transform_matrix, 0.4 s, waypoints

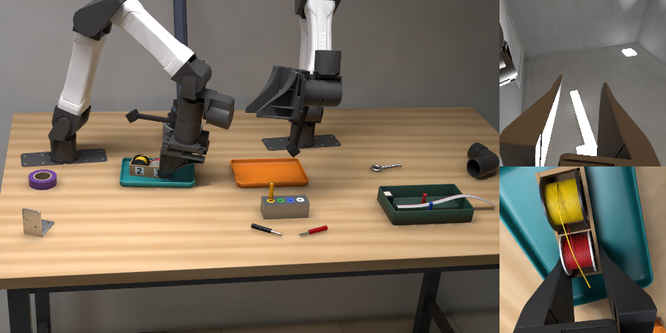R 189 -85 20, -5 -8 -100, -93 36 2, 32. L 351 78 228, 18 -97 16, 96 21 20, 44. Camera 1869 -407 933, -84 27 -46, 27 96 7
right matrix: -0.354 -0.934 -0.055 0.189 -0.931 0.357 -0.078 -0.085 0.092 0.024 -0.995 0.020; gripper: 0.032
left matrix: 0.230 0.956 0.184 0.351 -0.111 0.214 -0.971 0.078 -0.967 0.203 0.156 0.228; gripper: 0.044

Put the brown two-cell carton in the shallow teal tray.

right matrix: -0.354 -0.934 -0.053 0.190 -0.931 0.357 -0.074 -0.083 0.088 0.023 -0.996 0.020; gripper: 0.047
left matrix: 0.229 0.956 0.185 0.351 -0.111 0.215 -0.970 0.078 -0.967 0.202 0.155 0.228
